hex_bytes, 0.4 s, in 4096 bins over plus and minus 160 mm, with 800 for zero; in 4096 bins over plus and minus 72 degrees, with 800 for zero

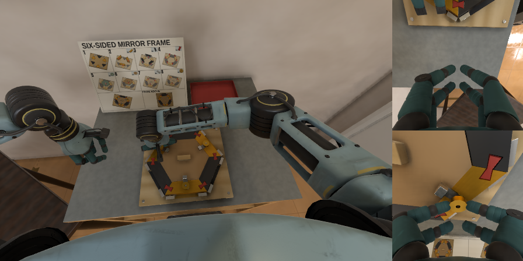R -145 550 285, -8 96 26, -96 -1 -27, 20, tips 19 -17 109, 19 19 109, -19 15 107, -19 -15 106. L -312 448 193, 0 100 0, 10 0 -99, 7, tips 19 12 131, 19 -11 131, -19 -12 131, -19 11 131. Base. Head -5 58. Camera 588, 0 85 53, 100 0 0

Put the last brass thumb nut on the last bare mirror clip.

800800800800800800B5980079280580087081080085C80E8007A5816800800800800800800EF5800800800800800800800800800800800800800800800800800
